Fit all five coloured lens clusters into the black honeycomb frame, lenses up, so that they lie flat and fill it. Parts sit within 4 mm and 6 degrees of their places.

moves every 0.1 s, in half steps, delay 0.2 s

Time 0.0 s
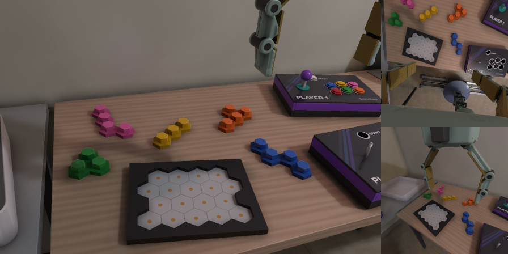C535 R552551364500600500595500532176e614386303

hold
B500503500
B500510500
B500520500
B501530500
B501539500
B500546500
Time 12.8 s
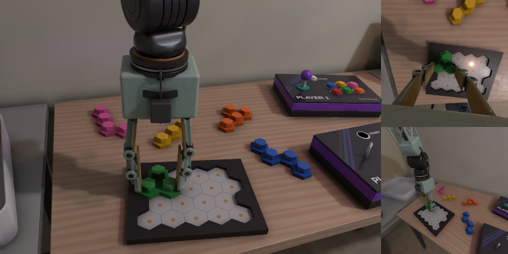C535 R491613365500600500599500512070e523424318

hold
hold
hold
hold
hold
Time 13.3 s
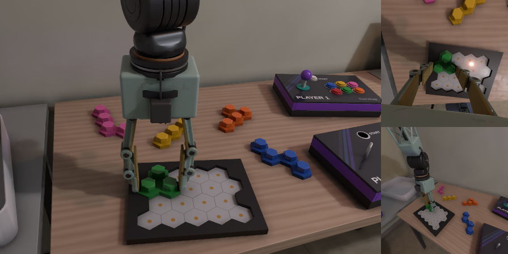C535 R491613365500600500599500512080e523424318

R500474500
R505448503
R535440516
R568456530498504499507
R590478541497506501500
R596492542498506499500
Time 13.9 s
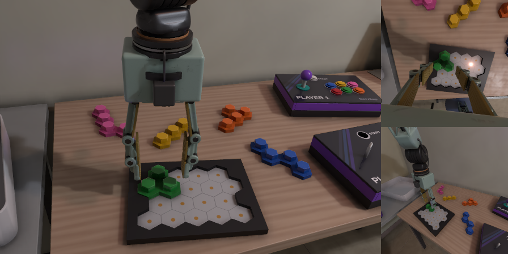C535 R496603367500600501599500511080e531416316

R598500546500506500500
R599500544501506498500
R599500544501508498500
R598502543499508497500
R600500542499508497500
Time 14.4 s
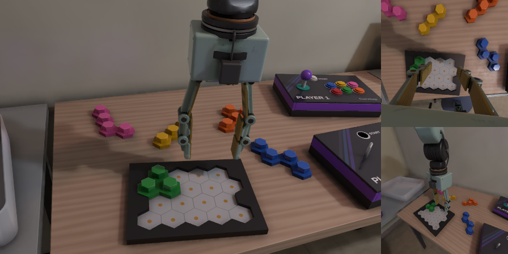C535 R523601379499600500600501505087e550415325

R599500544502506497500
R597500545502506497500
R593502543502508497500
R579510535502508497500
R559518525502506497500
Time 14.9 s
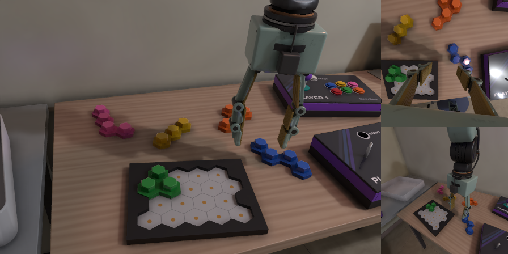C535 R550601391499600499600501498087e568416332

R533520515502504497500
R511518504
R500508500501502498500
hold
R500500500501500498500
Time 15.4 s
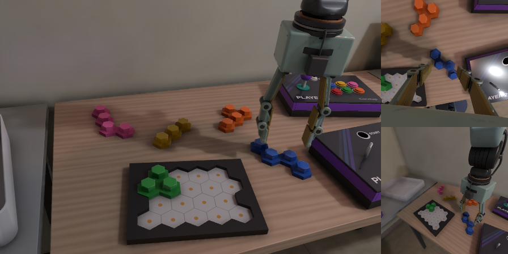C535 R561605395499600500600501494087e574420336

hold
hold
R500522500
R501544498500502500500
R501548498
